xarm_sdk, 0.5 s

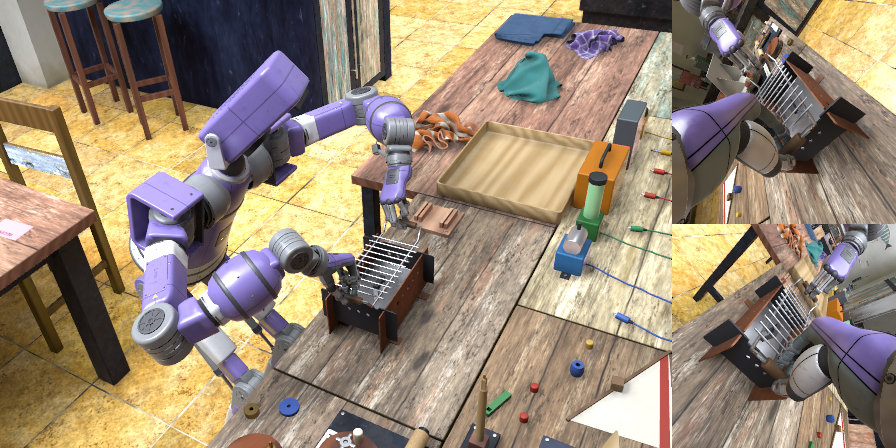R 484 -106 164, 35 2 -94, -4 100 0, 9, tips 15 33 125, 24 57 126, 6 59 125, -10 43 56. L 473 187 165, 35 2 -94, -4 100 1, 10, tips 15 -35 124, 24 -59 125, 7 -61 126, -10 -43 56. Base. Camera 1078 -996 1153, -45 66 -60, 85 51 -8
right.set_servo_cartesian([484.2, -105.9, 163.7, 179.8, 20.7, -177.9])
right.set_gripper_position(83)
right.move_thumb(14.8, 33.4, 124.8)
right.move_index(24.2, 56.7, 126.2)
right.move_middle(5.8, 59.0, 125.0)
right.move_ring(-10.0, 43.1, 55.6)
left.set_servo_cartesian([473.3, 186.7, 164.6, 179.6, 20.7, -178.0])
left.set_gripper_position(87)
left.move_thumb(15.1, -35.1, 124.2)
left.move_index(23.6, -59.5, 124.7)
left.move_middle(6.6, -60.5, 125.7)
left.move_ring(-9.9, -43.0, 56.0)
base.move(0.0, 0.0, 0.0)

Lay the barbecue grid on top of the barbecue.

right.set_servo_cartesian([484.7, -105.8, 146.2, 179.8, 20.8, -177.8])
right.set_gripper_position(0)
right.move_thumb(17.0, 50.7, 118.6)
right.move_index(22.1, 45.9, 122.3)
right.move_middle(5.4, 52.2, 121.8)
right.move_ring(-10.0, 43.2, 55.6)
left.set_servo_cartesian([474.1, 187.6, 146.7, 179.6, 20.7, -178.2])
left.set_gripper_position(0)
left.move_thumb(16.1, -49.0, 119.5)
left.move_index(22.6, -54.5, 123.7)
left.move_middle(5.6, -50.5, 120.7)
left.move_ring(-9.9, -42.6, 56.0)
base.move(0.0, -0.1, 0.0)
